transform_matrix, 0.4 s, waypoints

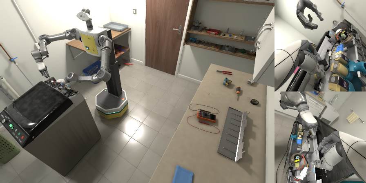R 618 -189 1065, 0 0 -100, 53 85 0, 34, tips 14 25 134, 25 76 135, 6 76 135, -11 43 71. L 638 -26 962, 43 -24 -87, -42 80 -43, 6, tips 17 -34 123, 19 -65 124, 7 -48 70, -11 -46 62. Base. Camera 1074 1279 1928, -59 -41 -70, -54 84 -3
right matrix: -0.849 0.529 0.000 0.618 0.529 0.849 -0.002 -0.189 -0.001 -0.002 -1.000 1.065; gripper: 0.034; thumb: 0.014 0.025 0.134; index: 0.025 0.076 0.135; middle: 0.006 0.076 0.135; ring: -0.011 0.043 0.071
left matrix: -0.799 -0.422 0.429 0.638 -0.551 0.800 -0.240 -0.026 -0.242 -0.427 -0.871 0.962; gripper: 0.006; thumb: 0.017 -0.034 0.123; index: 0.019 -0.065 0.124; middle: 0.007 -0.048 0.070; ring: -0.011 -0.046 0.062
base: 0.000 0.000 0.000

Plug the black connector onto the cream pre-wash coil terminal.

right matrix: -0.849 0.529 0.000 0.618 0.529 0.849 -0.001 -0.188 -0.001 -0.001 -1.000 1.065
left matrix: -0.927 -0.289 0.238 0.634 -0.341 0.914 -0.218 -0.021 -0.155 -0.283 -0.946 0.962; gripper: 0.000; thumb: 0.020 -0.054 0.114; index: 0.021 -0.047 0.114; middle: 0.007 -0.049 0.069
